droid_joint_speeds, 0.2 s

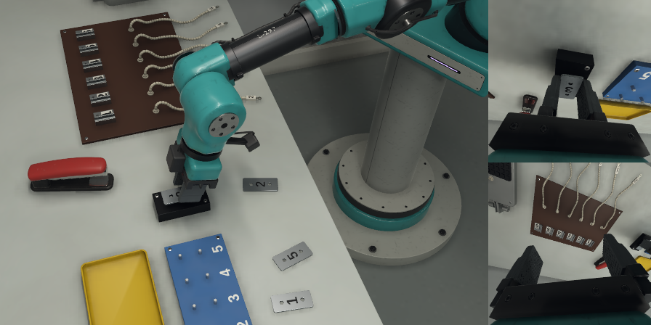R joints -7 25 84 -21 75 13, 629 -325 299, 0 0 -100, 0 100 0, 94. L joints -17 76 32 -17 63 -10, 880 13 45, 23 -14 -96, 52 86 0, 29. Camera 1337 542 935, -49 -43 -76, -67 74 2

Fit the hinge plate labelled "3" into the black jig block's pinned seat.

[0.00, 0.00, 0.00, 0.00, 0.00, 0.00, 0.00, 0.00, 0.02, -0.01, 0.00, -0.01, 0.00, 1.00]
